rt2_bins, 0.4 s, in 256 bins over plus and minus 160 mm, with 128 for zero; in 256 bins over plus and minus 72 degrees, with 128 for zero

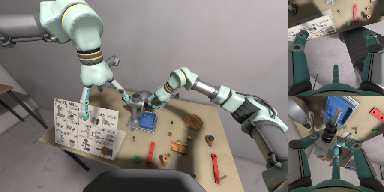R 567 -46 1015, 16 47 -87, -95 32 0, 39, tips 0 -56 148, 12 7 147, -12 7 147. L 399 147 1199, 0 0 -100, 0 -100 0, 142, tips 0 82 147, 71 -41 147, -71 -41 147. Base. Camera 112 1 1466, 76 1 -65, 1 -100 0

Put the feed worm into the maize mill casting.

0 128 121 132 137 122 133 172 128 137 127 135 132 128 121 131 128 128 129 128 128 128 128 0 128 128 128 128 128 128 128 128 128 128 128 128
